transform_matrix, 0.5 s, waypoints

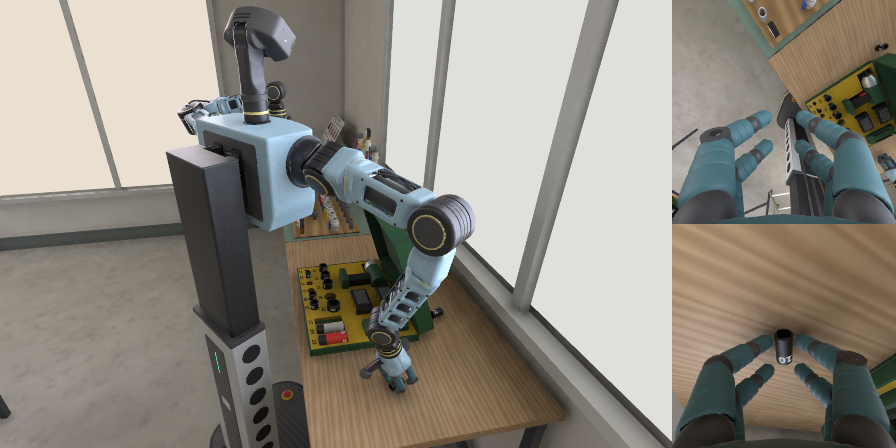R 126 -422 24, 27 -7 -96, 23 97 0, 23, tips 18 -20 131, 19 20 131, -19 20 131, -19 -19 131. L 331 300 437, 0 0 -100, 34 -94 0, 24, tips 19 20 131, 19 -20 131, -19 -20 131, -19 20 131. Base. Camera -451 -783 812, 63 64 -45, 71 -70 -1
right matrix: -0.934 0.229 0.274 0.126 0.219 0.973 -0.069 -0.422 -0.282 -0.004 -0.959 0.024; gripper: 0.023; thumb: 0.018 -0.020 0.131; index: 0.019 0.020 0.131; middle: -0.019 0.020 0.131; ring: -0.019 -0.019 0.131
left matrix: 0.940 0.341 -0.001 0.331 0.341 -0.940 0.000 0.300 0.000 -0.001 -1.000 0.437; gripper: 0.024; thumb: 0.019 0.020 0.131; index: 0.019 -0.020 0.131; middle: -0.019 -0.020 0.131; ring: -0.019 0.020 0.131
base: 0.000 0.000 0.000

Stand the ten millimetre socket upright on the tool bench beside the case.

right matrix: -0.906 0.352 0.234 0.119 0.348 0.936 -0.062 -0.416 -0.241 0.025 -0.970 0.071; gripper: 0.055; thumb: 0.018 -0.036 0.131; index: 0.019 0.036 0.131; middle: -0.019 0.036 0.131; ring: -0.019 -0.036 0.131
left index: 0.019 -0.021 0.131; middle: -0.019 -0.021 0.131; ring: -0.019 0.021 0.130
